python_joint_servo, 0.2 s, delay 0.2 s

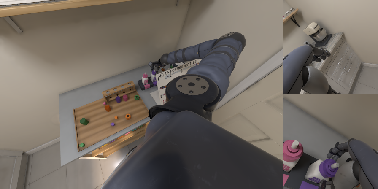R joints 73 99 -109 96 49 -29 64, 375 -639 127, -1 1 -100, 81 -59 -1, 51, tips 15 14 124, 24 79 125, 7 79 125, -10 40 66, -22 39 60. L joints 47 110 -46 141 45 -56 78, 428 419 386, 32 11 -94, -88 -32 -34, 96, tips 15 12 123, 21 -106 124, 4 -106 125, -13 -107 122, -28 -104 102. Torso joints 849. Base. Head -54 55. Camera 92 -58 699, 34 -46 -82, -81 -59 0
right.servo_j([1.277, 1.736, -1.899, 1.669, 0.849, -0.499, 1.109])
right.gripper.move(0.051)
right.move_thumb(0.015, 0.014, 0.124)
right.move_index(0.024, 0.079, 0.125)
right.move_middle(0.007, 0.079, 0.125)
right.move_ring(-0.010, 0.040, 0.066)
right.move_little(-0.022, 0.039, 0.060)
left.servo_j([0.816, 1.920, -0.801, 2.458, 0.778, -0.979, 1.358])
left.gripper.move(0.096)
left.move_thumb(0.015, 0.012, 0.123)
left.move_index(0.021, -0.106, 0.124)
left.move_middle(0.004, -0.106, 0.125)
left.move_ring(-0.013, -0.107, 0.122)
left.move_little(-0.028, -0.104, 0.102)
torso.move(0.849)
base.move(0.000, 0.000, 0.000)
head.move(-0.942, 0.961)

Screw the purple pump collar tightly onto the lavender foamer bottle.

right.servo_j([1.254, 1.744, -1.887, 1.648, 0.912, -0.426, 0.993])
right.move_little(-0.021, 0.039, 0.060)
left.servo_j([0.816, 1.920, -0.802, 2.459, 0.776, -0.980, 1.360])
head.move(-0.941, 0.961)
